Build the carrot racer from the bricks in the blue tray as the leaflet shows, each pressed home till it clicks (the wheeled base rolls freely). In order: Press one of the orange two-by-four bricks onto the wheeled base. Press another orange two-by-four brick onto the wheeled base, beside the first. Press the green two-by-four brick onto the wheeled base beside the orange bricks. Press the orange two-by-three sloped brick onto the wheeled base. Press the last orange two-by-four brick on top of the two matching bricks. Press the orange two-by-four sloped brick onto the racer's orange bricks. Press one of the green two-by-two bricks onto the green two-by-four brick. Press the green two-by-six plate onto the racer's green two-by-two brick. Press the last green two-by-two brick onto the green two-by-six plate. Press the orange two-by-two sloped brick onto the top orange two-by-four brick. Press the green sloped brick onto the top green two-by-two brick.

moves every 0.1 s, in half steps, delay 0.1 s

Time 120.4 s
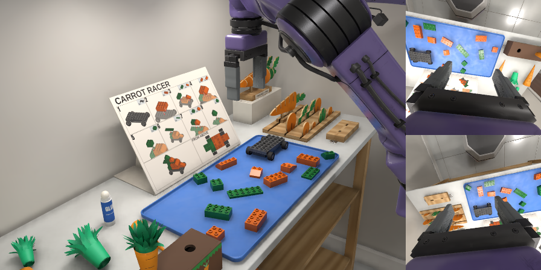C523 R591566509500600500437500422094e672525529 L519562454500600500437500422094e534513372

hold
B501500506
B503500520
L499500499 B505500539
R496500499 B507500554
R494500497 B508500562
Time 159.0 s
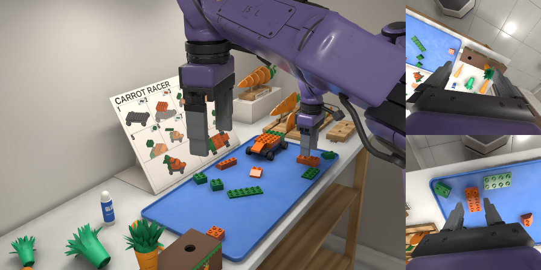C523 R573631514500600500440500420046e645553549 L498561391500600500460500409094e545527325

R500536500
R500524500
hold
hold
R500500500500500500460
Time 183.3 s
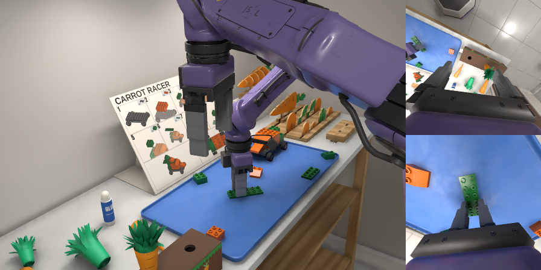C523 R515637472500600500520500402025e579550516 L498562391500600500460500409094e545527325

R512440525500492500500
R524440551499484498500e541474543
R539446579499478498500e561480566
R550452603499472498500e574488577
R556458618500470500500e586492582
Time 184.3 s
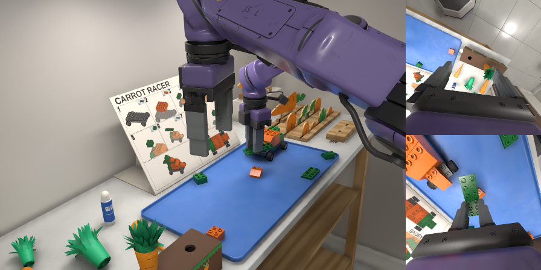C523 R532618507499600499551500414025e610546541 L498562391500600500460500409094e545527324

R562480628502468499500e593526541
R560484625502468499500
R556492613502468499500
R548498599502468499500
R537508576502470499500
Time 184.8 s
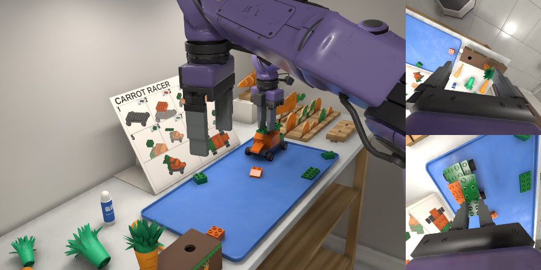C523 R545615535499600500571500430025e628551548 L498561391500600500460500409094e545527324

R526514554502474499500
R515514530
R505512513
R502506503500498500500
R500504500
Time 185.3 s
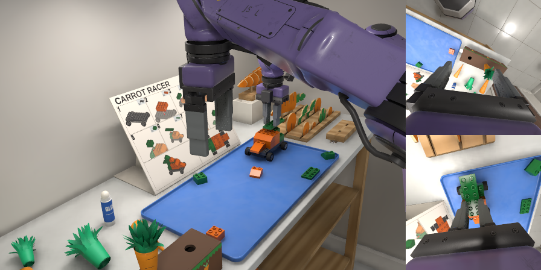C523 R548617542500600500579500439025e632554549 L498562391500600500460500409094e545527324

hold
hold
hold
R499504498
R499508498500502500500
R499512498
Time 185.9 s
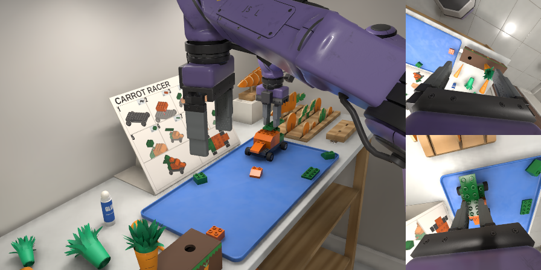C523 R548618542500600500579500438025e631554549 L498562391500600500460500409094e545527324

R499512498
R500514500
R500518500
R500526500
R501536502
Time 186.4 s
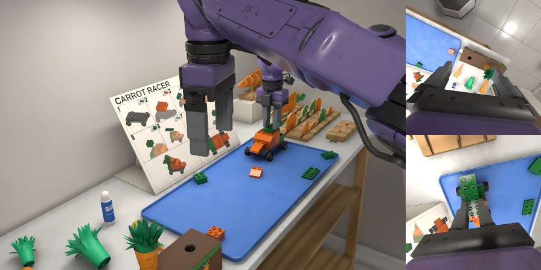C523 R548620542499600501578501438025e631554549 L498561390500600500460500409094e545527324

R503536501
hold
hold
hold
hold
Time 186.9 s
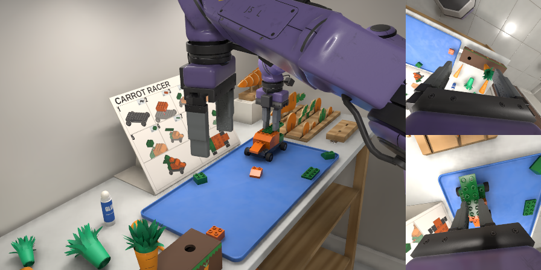C523 R548620541498600501578502438025e631554549 L498562390500600500460500409094e545527324

R505516504
R505504504e503504501
R504502502e498506501
R501502502499500498513
R500500500
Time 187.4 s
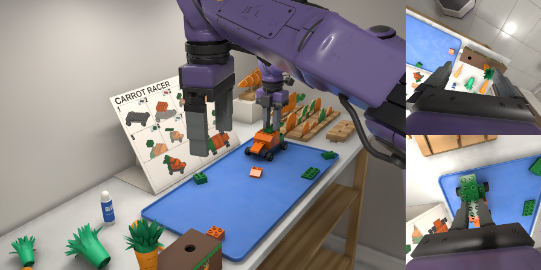C523 R548620542499600500578501438037e631555549 L498561391500600500460500409094e545527325

hold
R500498500
R500496500
R500480500
R498464497500502500500
R477460481500514500500
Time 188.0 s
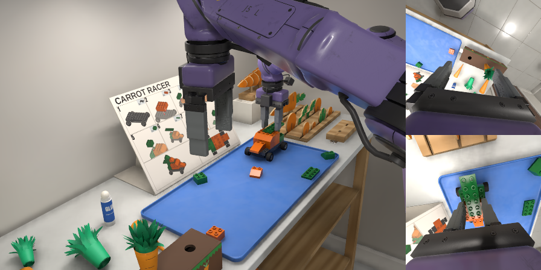C523 R548618542500600500578500438038e631554549 L498561391500600500460500409094e545527324

R452468461500530500508
R425484437500552500500
R404498421500570500500e394466464
R395510413500588500500e383470452
R392516408500598500500e378474441
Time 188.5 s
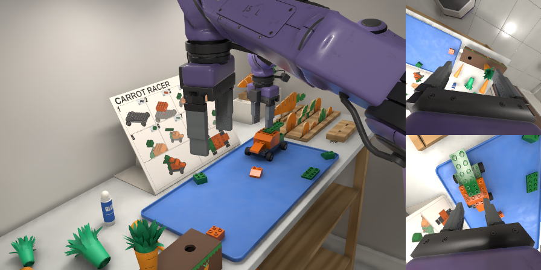C523 R533614529500600500549500413046e614547543 L498562391500600500460500409094e545527324

R392522408500604500500e381478430
R390524409501606502500e384484419
R391528411499608503500e386496411
R391530411499608503500e393506402
R394532411499608503500e397518393
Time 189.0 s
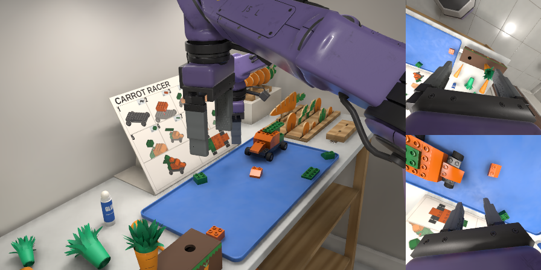C523 R512619512501600500481500402046e589544526 L498562391500600500460500409094e545527324

R397536414501606502500e405534386
R407536422502600503500e419544392
R419538431502592503500
R439536450499574503500
R459532466499556503500
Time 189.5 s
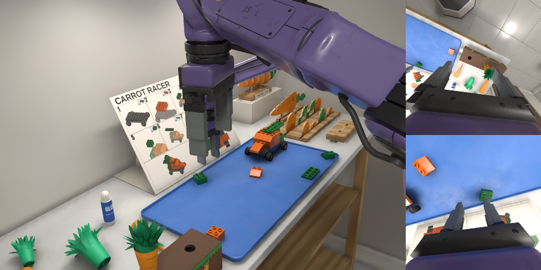C523 R492627495501600500420501440046e572554503 L498562391500600500460500409094e545527325

R477522483499534503500
hold
hold
hold
hold
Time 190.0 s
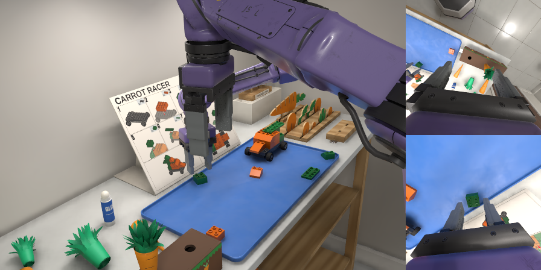C523 R488630492500600500410500457046e570557499 L498561391500600500460500409094e545527324

R501516502
R501530502500500500495
R503540501
R501534502
R502524499
hold
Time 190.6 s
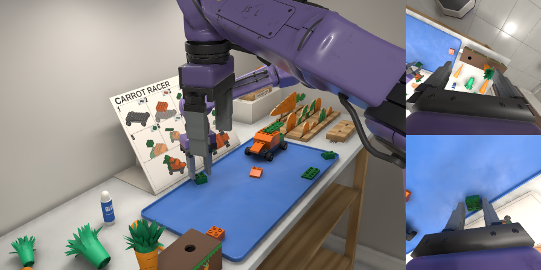C523 R488636492500600500410500457041e569561499 L498562391500600500460500409094e545527324

hold
R500500500500500500460
hold
hold
hold
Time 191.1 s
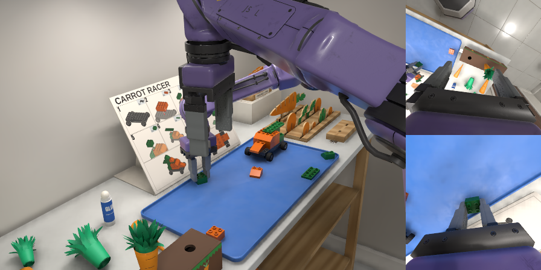C523 R488637492500600500410500457030e569561499 L498562391500600500460500409094e545527324

R500496500
R500476500
R504454502
R519442517500496500500
R540444533500492500500e533436557
R563450554500488500500e552428583
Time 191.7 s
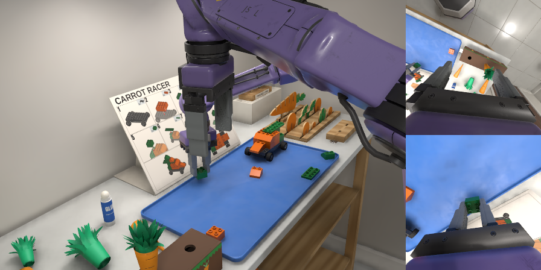C523 R490630493500600500410500456030e572553503 L498562391500600500460500409094e545527324

R580454567499484498500e567430593
R591458577499482498500e577436594
R597462580499480498500e586444589
R600466581499480498500e592454583
R601468583501482497500e596464579
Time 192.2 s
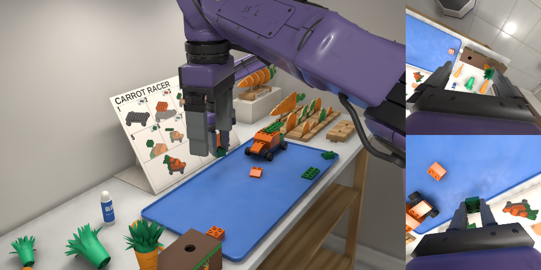C523 R507621508499600500416499446030e589540522 L498562391500600500460500409094e545527325

R601472583501482497500e597474573
R600474586501482497500e602484568
R600478586499480498500
R600478586499480498500
R599482584501480497500
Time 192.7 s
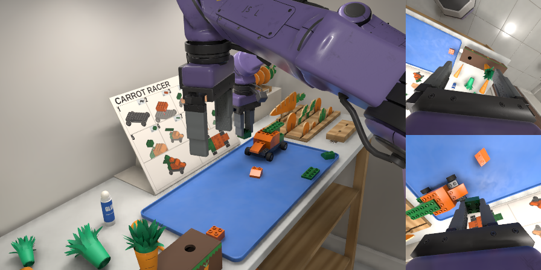C523 R528615526499600500424499434030e611536537 L498562391500600500460500409094e545527324

R597486580501482497500e604516544
R589492574501482497500e594526538
R576500565501482497500
R557508550501482497500
R539514535502486499500
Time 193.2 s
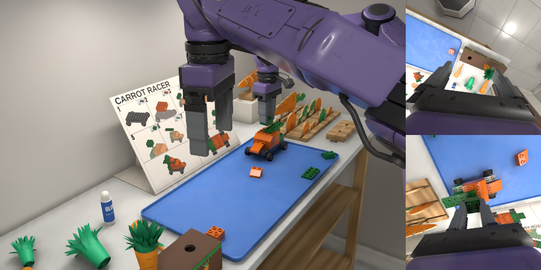C523 R547612542500600500435500424030e630540545 L498561391500600500460500409094e545527324

R523514519500490500500
R509512508
R504506502
hold
hold
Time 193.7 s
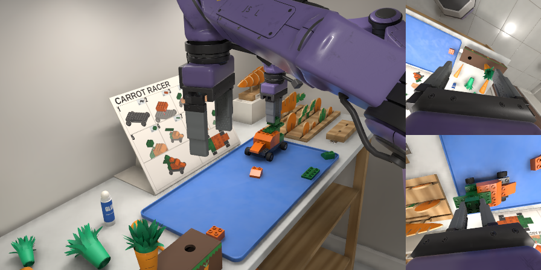C523 R550615545500600500439500421030e633542546 L498561391500600500460500409094e545527324

hold
R501504502
R504508502
R504512502
R503514501
R500516500
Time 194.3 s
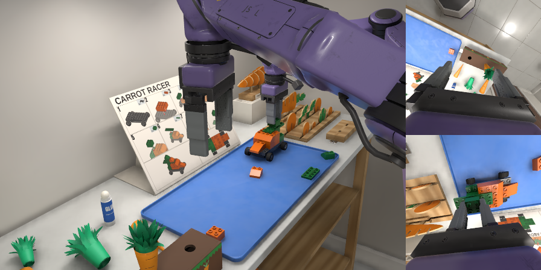C523 R551616545500600500439500421030e633543546 L498561391500600500460500409094e545527324

R500516500
R500520500
R501526502
hold
R501522502
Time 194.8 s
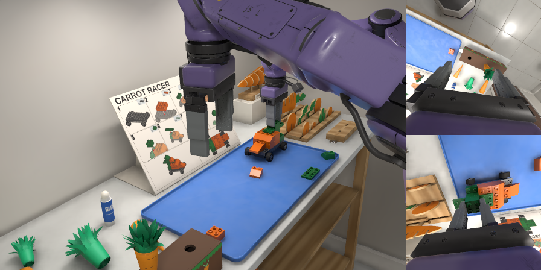C523 R550618545499600500439500421030e632543546 L498561390500600500460500409094e545527324

hold
hold
hold
hold
R502512503
R502504503
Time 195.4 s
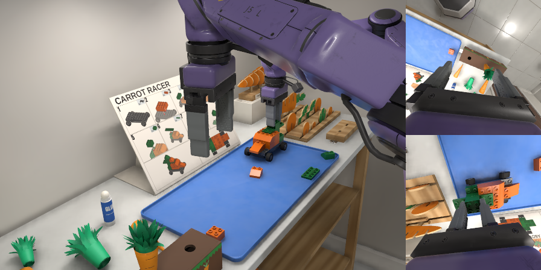C523 R550618545499600500439500421030e632543546 L498561390500600500460500409094e545527324

R502502503
R501502502499500498513
hold
R500498500
hold
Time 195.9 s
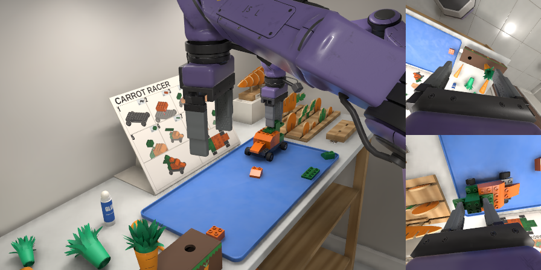C523 R551618545500600500439500421043e632543546 L498561391500600500460500409094e545527325

R500494500
R502482499
R500466496500498500500e503494498
R492462477500486500500e495490496
R480470454500468500503e480488493
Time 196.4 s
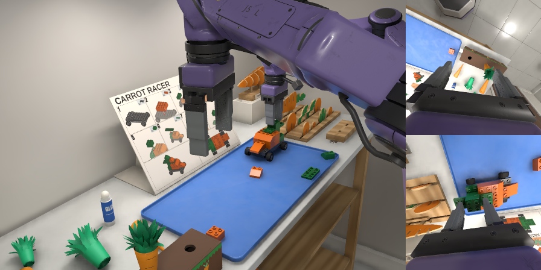C523 R551614545500600500439500421043e633542546 L498561391500600500460500409094e545527325

R467490427502444499500e463488491
R459508408500426500500e447494489
R455522397500408500500e438502489
R453532393500396500500e430508487
R454538392500390500500e427514485
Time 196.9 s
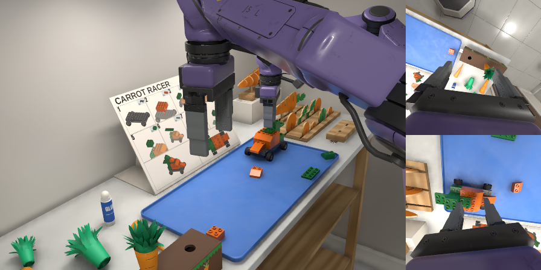C523 R543614528500600500483500401046e622541543 L498562391500600500460500409094e545527325

R454542392498388501500e423520482
R456544399498388501500e425528481
R457546405498388501500e426534480
R465546419500394500500e436536481
R470544432500404500500
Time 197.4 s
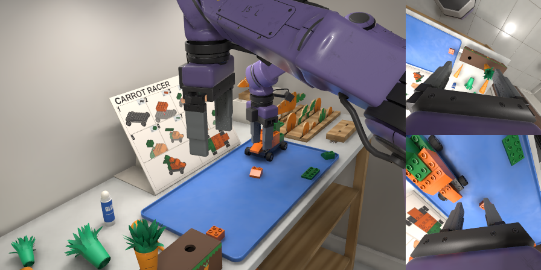C523 R534623506500600500561500421046e606546539 L498561391500600500460500409094e545527324

R479540452498422501500
R487534469498442501500
R494524485498464501500
hold
hold
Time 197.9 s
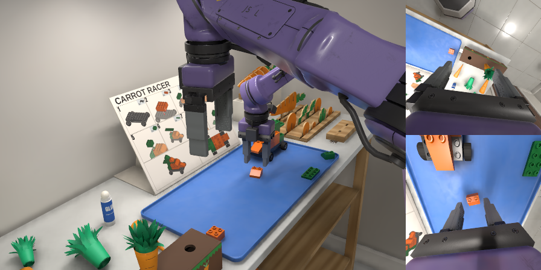C523 R530630498500600500591500459046e600551537 L498561391500600500460500409094e545527324

hold
hold
R499516498
R497530495500500500494
R497540495e490522499
R498536497
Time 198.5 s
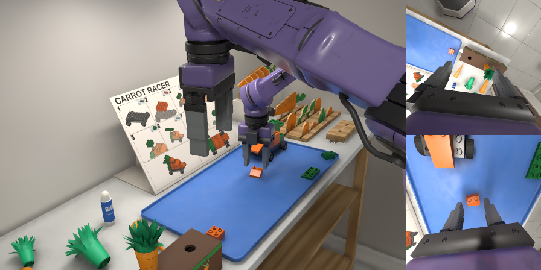C523 R530633497500600500591500459040e599553537 L498561391500600500460500409094e545527324

R500524500
hold
hold
R500500500501500502460
hold
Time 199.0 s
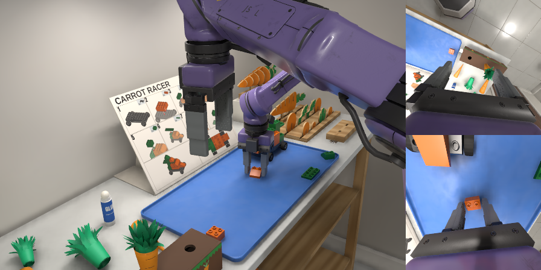C523 R530637497500600500591500459031e598554537 L498561391500600500460500409094e545527325

hold
hold
R500494500
R500476500
R502454503
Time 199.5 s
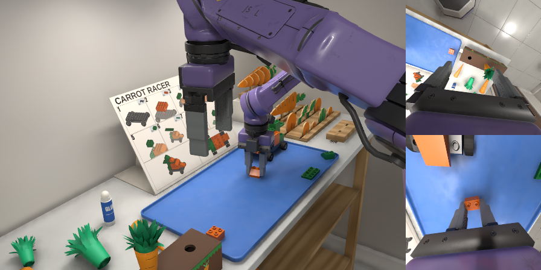C523 R530636497500600500591500459030e598554537 L498562391500600500460500409094e545527325

R507438517500504500500
R515430535499508498500e537474516
R524430562499512498500e553478525
R533430585499514498500e569484532
R539434600500514500500e576488532
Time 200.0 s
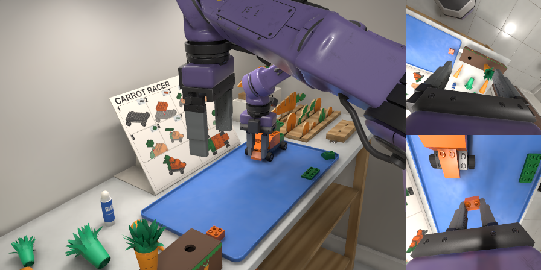C523 R534621508499600500588500453030e607548541 L498562391500600500460500409094e545527324

R543438607502514499500e579488529
R544444609502514499500e577496525
R541450608502514499500
R539462600499516498500
R534476587499516498500
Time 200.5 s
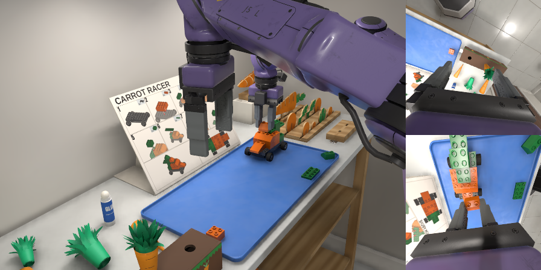C523 R542610530499600500583500444030e624548546 L498562391500600500460500409094e545527325

R525492568502514499500
R518504547502512499500
R510512526
R504512511
hold
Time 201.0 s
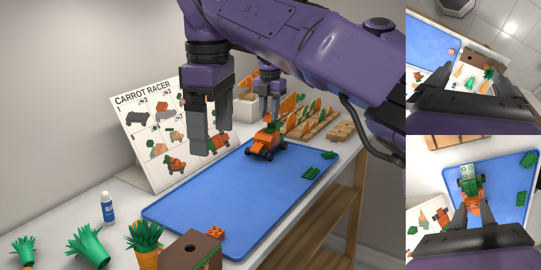C523 R545610538500600500579500439030e629549548 L498561391500600500460500409094e545527325

hold
hold
hold
R499510498
R499520498
R501526497
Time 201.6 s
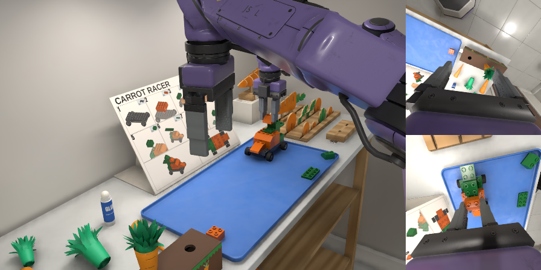C523 R545613538500600500579500438030e628549548 L498561391500600500460500409094e545527325

R502526499
R503520501
R501516502
R501512502
R500510500
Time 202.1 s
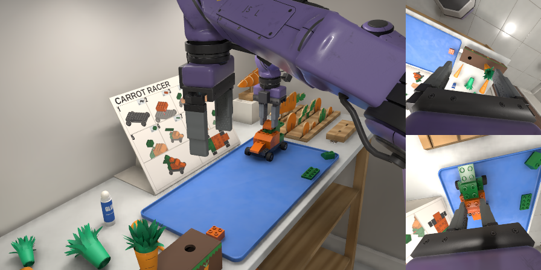C523 R546617538500600500579500438030e628551548 L498561391500600500460500409094e545527325

R500512500e499512503
R500514500
R500518500500502500500
R501524502
R501522502
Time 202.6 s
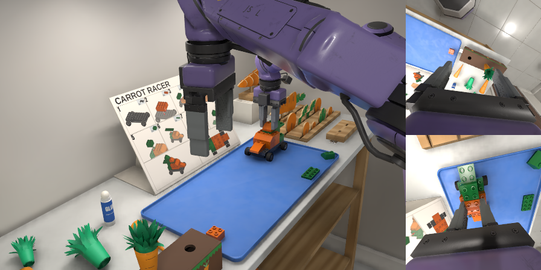C523 R545618538500600501578501438030e628552548 L498561391500600500460500409094e545527325

hold
hold
hold
hold
hold
